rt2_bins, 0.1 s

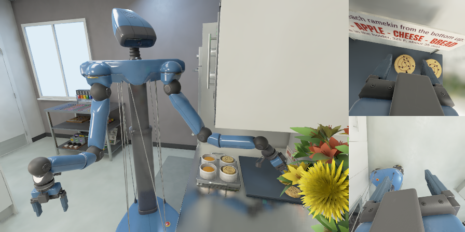R 474 -426 45, 0 0 -100, 0 -100 0, 94. L 548 744 69, 31 61 -73, 89 -46 0, 78. Base. Camera 1199 -26 663, -93 21 -30, 23 97 -2

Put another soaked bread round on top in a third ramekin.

0 128 128 128 128 128 128 0 128 128 120 128 128 128 44 128 128 128
